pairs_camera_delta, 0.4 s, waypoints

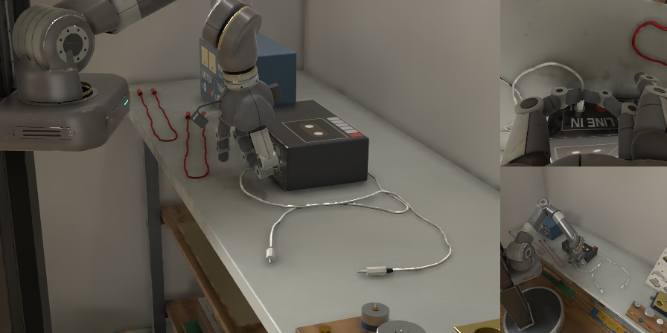R 13 4 1526, 16 85 51, -40 -41 82, 0, tips 0 -14 158, 30 97 176, 0 8 159, -30 95 176. Base. Camera 571, -1 -94 -35

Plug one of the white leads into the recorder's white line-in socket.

position x=+2 y=+0 z=+0 rotation rx=+0.0 ry=-0.1 rz=+0.0 grip=+4 thumb thumb_x=+0 thumb_y=-4 thumb_z=-1 index index_x=+0 index_y=+20 index_z=-13 middle middle_x=+0 middle_y=+7 middle_z=+0 ring ring_x=+0 ring_y=+22 ring_z=-12 | base forward=+0 left=+0 turn_left=+0.0
